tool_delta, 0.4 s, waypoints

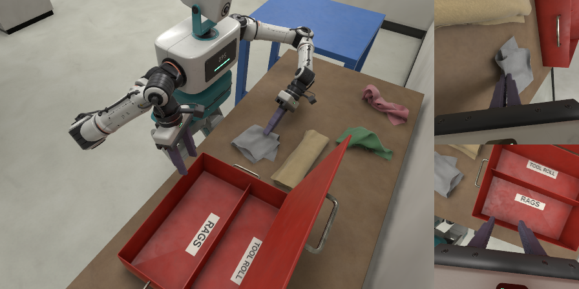R -83 697 525, 20 98 -7, -35 0 -94, 60. L 208 877 813, -52 68 -51, -49 -73 -47, 4. Base. Camera 904, 0 76 65, 100 -1 0

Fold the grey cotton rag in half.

R500500500 L506487486495497501501 B500500500
